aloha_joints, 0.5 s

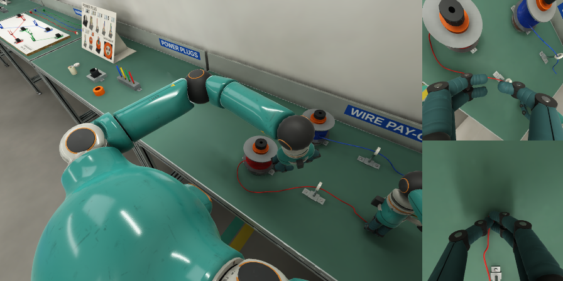R joints 74 83 -64 96 90 -77 -150, 491 -398 22, 0 -1 -100, -100 -2 0, 0, tips 0 -7 146, 12 3 148, -12 3 148. L joints 116 16 -69 92 -108 99 55, 445 -138 176, 39 1 -92, 68 -68 27, 15, tips 0 17 129, 12 -15 131, -12 -16 131. Torso joints 429. Base. Camera 26 -237 744, 45 48 -76, 65 -75 -9
[2.019, 0.274, -1.205, 1.604, -1.889, 1.730, 0.965, 0.12, 0.000, 0.017, 0.129, 0.012, -0.015, 0.131, -0.012, -0.016, 0.131, 1.296, 1.453, -1.118, 1.671, 1.564, -1.337, -2.624, 0.00, 0.000, -0.007, 0.146, 0.012, 0.003, 0.148, -0.012, 0.003, 0.148, 0.429, 0.000, 0.000, 0.000]

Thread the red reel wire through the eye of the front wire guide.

[2.021, 0.274, -1.203, 1.603, -1.887, 1.732, 0.965, 0.47, 0.000, 0.039, 0.136, 0.012, -0.038, 0.139, -0.012, -0.038, 0.139, 1.297, 1.454, -1.117, 1.672, 1.566, -1.339, -2.624, 0.86, 0.000, -0.065, 0.145, 0.012, 0.063, 0.146, -0.012, 0.063, 0.146, 0.429, 0.000, 0.000, 0.000]
